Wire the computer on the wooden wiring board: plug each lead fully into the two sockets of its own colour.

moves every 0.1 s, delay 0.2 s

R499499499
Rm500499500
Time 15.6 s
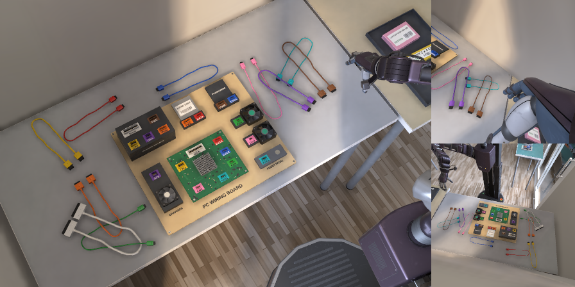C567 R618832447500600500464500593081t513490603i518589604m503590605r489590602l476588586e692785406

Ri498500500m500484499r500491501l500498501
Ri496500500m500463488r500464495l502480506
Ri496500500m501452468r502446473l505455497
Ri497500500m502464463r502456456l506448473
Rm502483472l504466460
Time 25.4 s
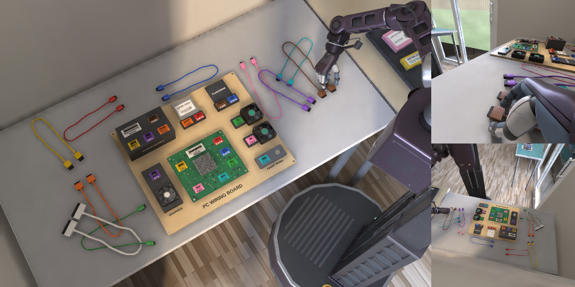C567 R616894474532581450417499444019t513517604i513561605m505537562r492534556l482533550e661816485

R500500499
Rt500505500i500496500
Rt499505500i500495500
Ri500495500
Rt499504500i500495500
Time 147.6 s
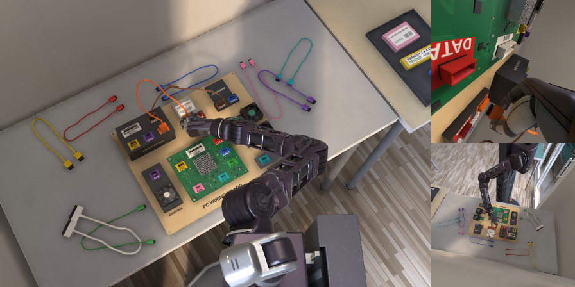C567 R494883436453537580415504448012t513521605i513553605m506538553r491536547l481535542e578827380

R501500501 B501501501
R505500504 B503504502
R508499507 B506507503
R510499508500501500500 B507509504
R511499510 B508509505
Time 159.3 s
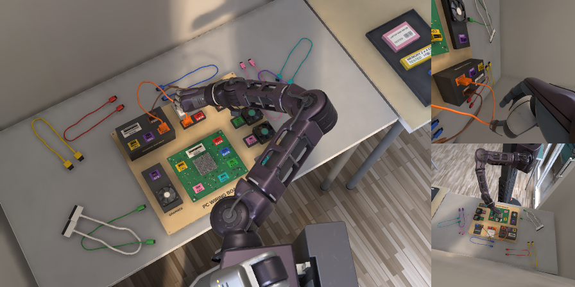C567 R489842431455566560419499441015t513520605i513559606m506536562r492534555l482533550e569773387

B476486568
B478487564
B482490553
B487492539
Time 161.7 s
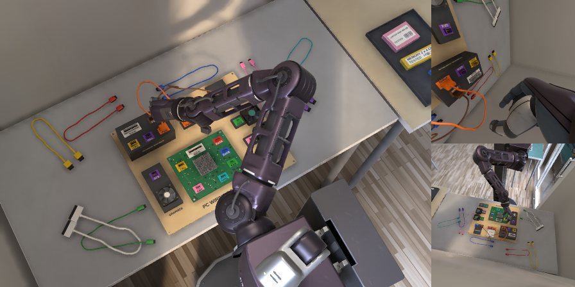C567 R478836424487562578407520469014t513520605i513558606m506536562r492534555l482533550e555760396

R544500512509527500500e494495499
R545501512509527501500e487493501
R546501513510527502500e480492503
R546500513509527503500e477492504
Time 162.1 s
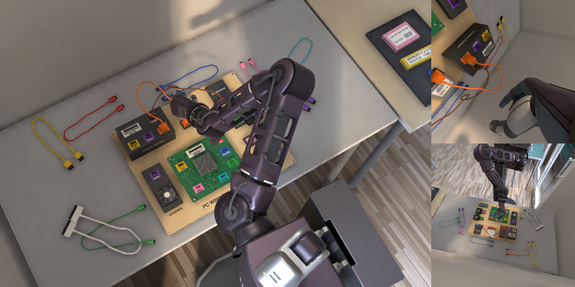C567 R497836429518552584402520509014t513520605i513558606m506536562r492534555l482533550e553755395

R548500514509528503500e476494505
R549500514508528504500e475496504
R550500515508527506500e475497504
R550500515508527507500e476498504
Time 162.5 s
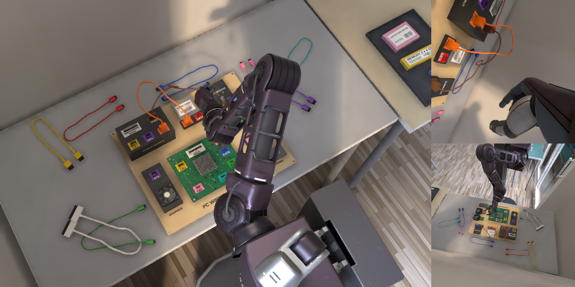C567 R520836436551543575415510552014t513520605i513558606m506536562r492534555l482533550e543751396

R550500515507527507500e477500504
R550500516506528507500e478500503
R549499516505528508500e478500502
R547499515504527509500e478500502
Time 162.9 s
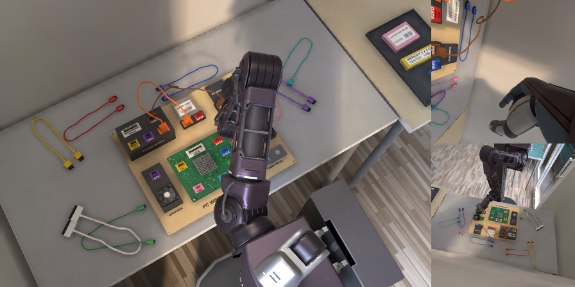C567 R542836442571543556440496580014t513520605i513558606m506536562r492534555l482533550e534750397

R547498515503527510500e485501501
R545499514502527510500
R544501514502527511500
R542505513501527511500
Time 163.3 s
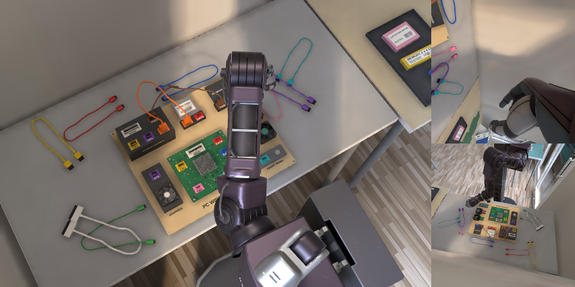C567 R562836448581551528476485596014t513520605i513558606m506536562r492534555l482533550e529750398

R541509513499527512500
R535517513498526512500e528521506
R531527512498525512500e552533504
R526541509497523511500e560551503
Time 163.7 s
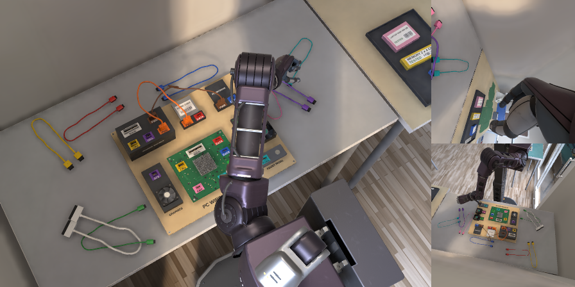C567 R577838453579562501511484598014t513520605i513558606m506536562r492534555l482533550e533753399

R522551506496520510500e550565502
R514556504496516508500e534573500
R507557502496513507500
R503555500498508504500
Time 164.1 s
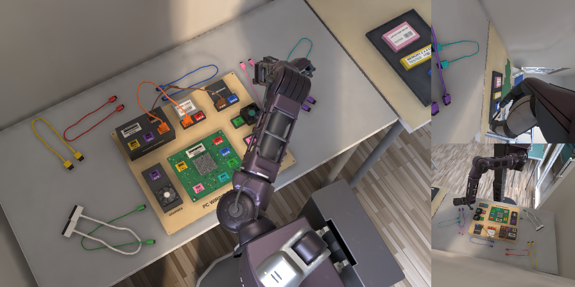C567 R588860456563573473546494589014t513520605i513558606m506536562r492534555l482533550e558779400

R501550500499504502500
R500540499
R499530499
R498515499
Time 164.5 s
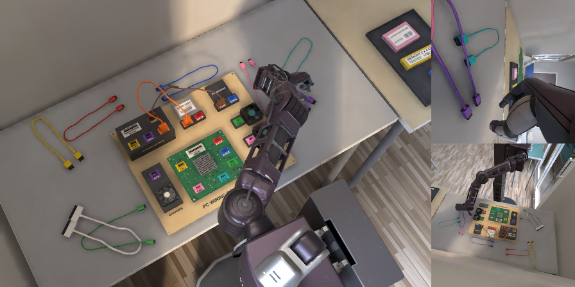C567 R589879456557574465554498584014t513520605i513558606m506536562r492534555l482533550e559799399

R499505498
hold
R499499499
hold
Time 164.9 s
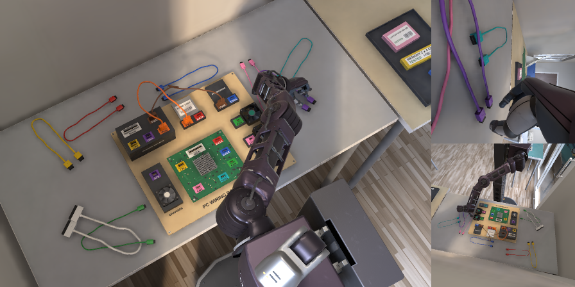C567 R589885456558574466553498585014t513520605i513558606m506536562r492534555l482533550e557809397

R499499499
hold
R500504498
R500510498
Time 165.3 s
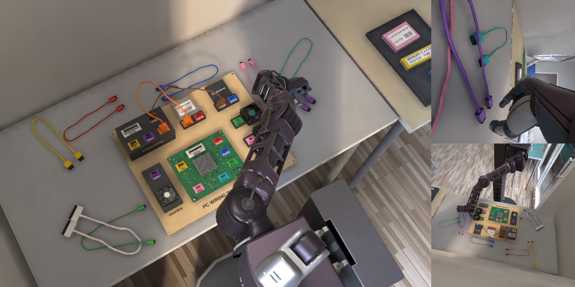C567 R589885456558574466553498585014t513520605i513558606m506536562r492534555l482533550e556809397

R499516499500501500500
R499518499
R499516499501501500500e471531494
R500511498
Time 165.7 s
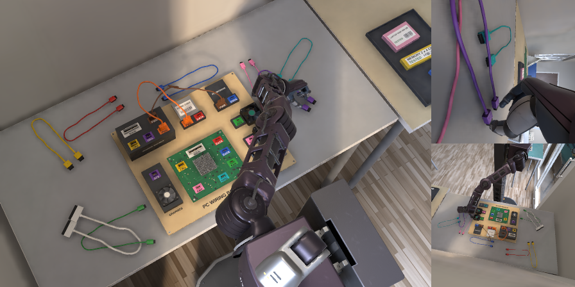C567 R589891456557574465554498584014t513520605i513558606m506536562r492534555l482533550e551818396

R501505495
R503501495
R505500495500500500500i499500500
R503500495
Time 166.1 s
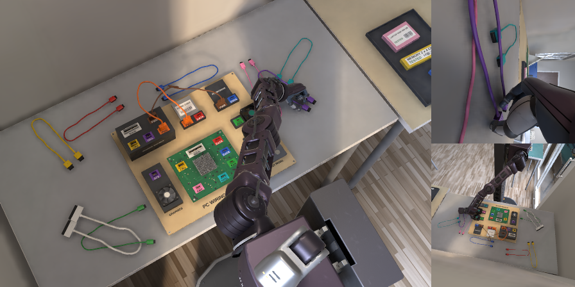C567 R590894456557574465554498584014t513520605i513558606m506536562r492534555l482533550e545824394

R501499496
hold
hold
hold
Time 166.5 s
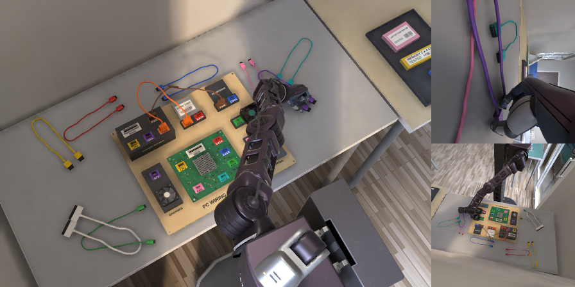C567 R591895455557575465554498584014t512521605i512558606m506536562r492534555l482533550e548823394

Rt501505500i501493500
hold
Rt501506500i501493500
Rt501506500i501493500
Ri500493500
Rt501506498i501492497m500500499
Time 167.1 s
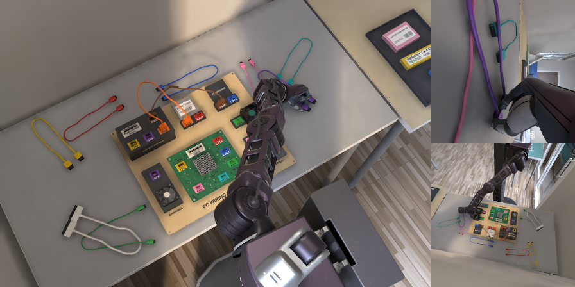C567 R591895455557575465554498584007t512525605i513553606m506536562r492534555l482533550e548823394

Rt501513495i502486494m500500497r500500498l500500498
Rt502514495l501500498
R499498498t501509497i501492497m500500497r500500497
R499495498m500500497l501501498e507498499
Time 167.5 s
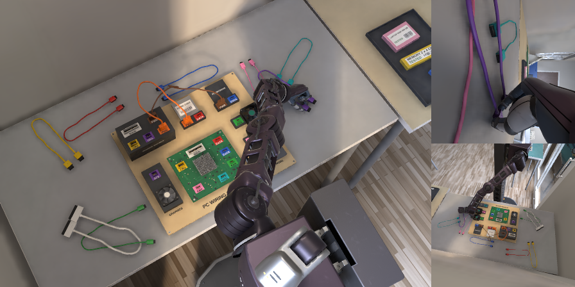C567 R591895455557575465554498584006t512525605i513550606m506537561r492534555l482533549e548823394

R499490498r500500498l500500498
R500484498m500500497r500500498l500500498
R500485498
Rm500500497r500500498l500500498
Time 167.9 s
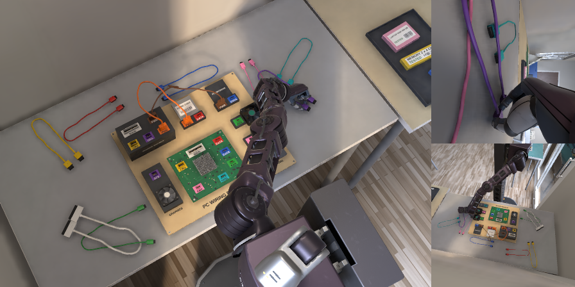C567 R591893455557575465554498584006t512525604i513550606m506537558r492534552l483533547e551822394

hold
R499499498
Rm500501499r499501499l500501499
hold
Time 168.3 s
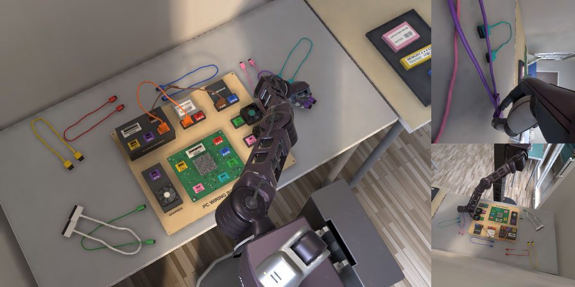C567 R591890455557575465554498584006t512525604i513550606m506537555r492534549l482533545e556818394

R499490499e502488504
R499476499e511470508
R502462502499499499500t502510498r500501499l500501499e513459508
R506451509499496499500t502511497i502489496m500500499
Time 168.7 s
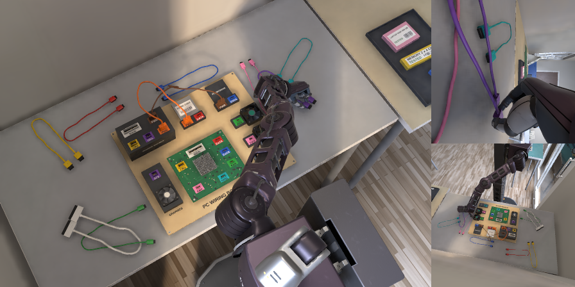C567 R591887455557575465554498584006t512525604i513550606m506538554r491534548l482534544e558812396

R507445517499494498500t502513496i502487495
R506444520498493498500t501508498i501492498r500501499
R505444522498492498500t501509498
R505444524498491497500r500501500
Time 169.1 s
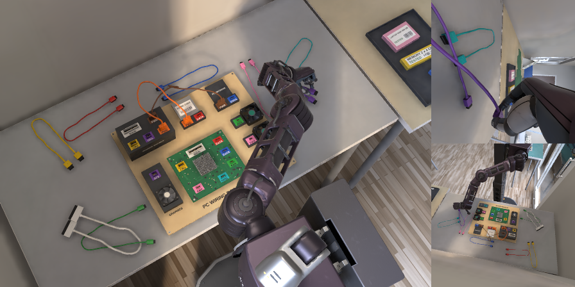C567 R593867461561573468549498587006t512525604i513550605m506538553r492535548l482535543e562795398

R504444525497490495500t501508498
R501445524497489495500t501509497i502490496
R497445525497488494500t501511497i502488496
R494446525497487493500t501513496i502487495
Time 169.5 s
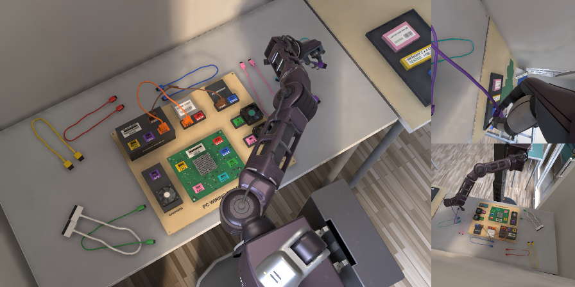C567 R595844472568568473537500593006t513526604i513551606m506538553r492536547l482535543e560784399

R489447525496485492500t501515496i502486495
R485449524495484491500t502517495i503484494r500500499
R480450524495482489500t502518494i503482493
R475452522495481487500
